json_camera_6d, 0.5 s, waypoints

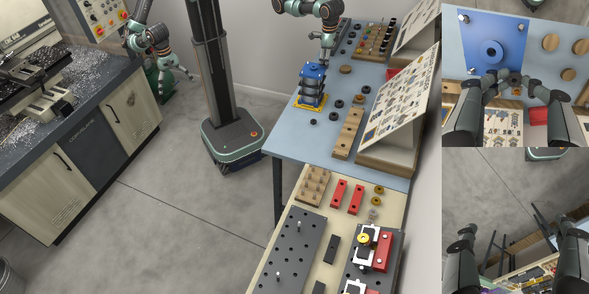R -196 -273 1323, 22 72 66, 89 -42 16, 126, tips 0 -75 146, 12 74 147, -12 74 147. L 470 -386 1353, 15 66 74, 42 -72 56, 19, tips 0 18 145, 12 -18 146, -12 -17 146. Base. Camera 1866, -15 -66 -74
{"right": {"position": [-0.196, -0.273, 1.323], "rotation": [-0.390, -0.558, 0.732, 0.895, -0.418, 0.158], "gripper": 0.126, "thumb": [0.000, -0.075, 0.146], "index": [0.012, 0.074, 0.147], "middle": [-0.012, 0.074, 0.147]}, "left": {"position": [0.470, -0.386, 1.353], "rotation": [-0.897, -0.223, 0.381, 0.415, -0.720, 0.556], "gripper": 0.019, "thumb": [0.000, 0.018, 0.145], "index": [0.012, -0.018, 0.146], "middle": [-0.012, -0.017, 0.146]}, "base": [0.000, 0.000, 0.000]}

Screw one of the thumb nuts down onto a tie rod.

{"right": {"position": [-0.196, -0.273, 1.323], "rotation": [-0.390, -0.558, 0.733, 0.895, -0.417, 0.158], "gripper": 0.126, "thumb": [0.000, -0.075, 0.146], "index": [0.012, 0.074, 0.147], "middle": [-0.012, 0.074, 0.147]}, "left": {"position": [0.472, -0.385, 1.352], "rotation": [-0.036, -0.744, 0.667, 0.988, -0.126, -0.088], "gripper": 0.004, "thumb": [0.000, 0.009, 0.141], "index": [0.012, -0.011, 0.144], "middle": [-0.012, -0.011, 0.144]}, "base": [0.000, 0.000, 0.000]}
